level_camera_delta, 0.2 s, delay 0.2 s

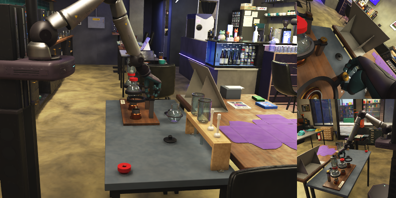R 30 394 1566, 0 100 0, 81 0 59, 31, tips 14 24 124, 24 69 125, 6 69 125, -10 40 66, -21 39 59. Base. Camera 544, 1 26 97, 100 -3 0

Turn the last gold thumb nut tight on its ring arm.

R500500499500500500474t502522495i498489498m499488497r500500498l500501498 B500500500
